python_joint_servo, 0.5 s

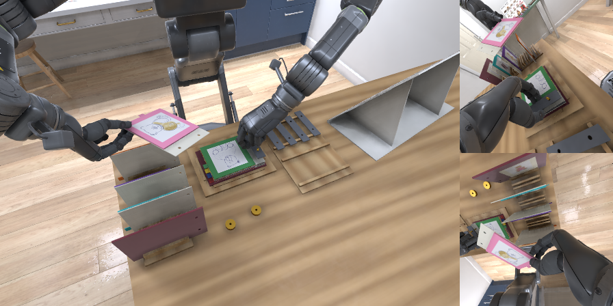R joints 82 47 -79 62 -67 104 -112, 468 -270 189, -61 71 -34, 22 -26 -94, 0, tips 16 40 124, 25 54 125, 7 54 125, -10 43 56, -22 42 51. L joints 78 31 -98 86 105 -41 -41, 467 25 46, 0 -4 -100, -9 99 -4, 20, tips 15 -29 124, 23 -64 125, 6 -64 125, -10 -41 59, -20 -38 55. Torso joints 323. Base. Camera 870 -165 556, -59 18 -79, 30 96 0
right.servo_j([1.423, 0.813, -1.386, 1.082, -1.177, 1.811, -1.962])
right.gripper.move(0.000)
right.move_thumb(0.016, 0.040, 0.124)
right.move_index(0.025, 0.054, 0.125)
right.move_middle(0.007, 0.054, 0.125)
right.move_ring(-0.010, 0.043, 0.056)
right.move_little(-0.022, 0.042, 0.051)
left.servo_j([1.356, 0.538, -1.719, 1.506, 1.831, -0.713, -0.722])
left.gripper.move(0.020)
left.move_thumb(0.015, -0.029, 0.124)
left.move_index(0.023, -0.064, 0.125)
left.move_middle(0.006, -0.064, 0.125)
left.move_ring(-0.010, -0.041, 0.059)
left.move_little(-0.020, -0.038, 0.055)
torso.move(0.323)
base.move(0.000, 0.000, 0.000)

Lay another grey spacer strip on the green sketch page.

right.move_thumb(0.018, 0.065, 0.113)
right.move_index(0.021, 0.041, 0.120)
right.move_middle(0.005, 0.044, 0.119)
left.servo_j([1.334, 0.534, -1.716, 1.491, 1.828, -0.703, -0.740])
left.gripper.move(0.005)
left.move_thumb(0.016, -0.040, 0.121)
left.move_index(0.023, -0.058, 0.123)
left.move_middle(0.005, -0.059, 0.123)
left.move_ring(-0.010, -0.040, 0.059)
base.move(0.000, 0.000, 0.001)
